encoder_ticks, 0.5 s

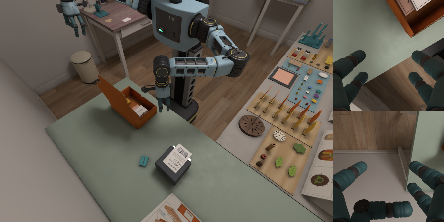R joints 119 49 -93 83 -78 104 124, 519 -285 332, 14 0 -99, -1 100 0, 58, tips 19 -37 131, 19 37 131, -19 37 131, -19 20 93. L joints 90 64 -87 107 -89 93 -83, 458 280 145, 0 1 -100, -59 -81 -1, 63, tips 19 40 131, 19 -39 131, -19 -40 131, -19 40 131. Torso joints 655. Base. Camera 805 623 752, -43 -40 -81, -68 73 0
3398,2611,986,2995,1161,3228,3463,58,19,-37,131,19,37,131,-19,37,131,-19,20,93,3076,2771,1060,3262,1032,3110,1106,63,19,40,131,19,-39,131,-19,-40,131,-19,40,131,655,0,0,2048

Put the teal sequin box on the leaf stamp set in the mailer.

3398,2612,986,2996,1161,3228,3463,58,19,-37,131,19,37,131,-19,37,131,-19,20,93,3076,2771,1060,3262,1032,3111,1106,63,19,40,131,19,-40,131,-19,-40,131,-19,40,131,655,80,81,2048
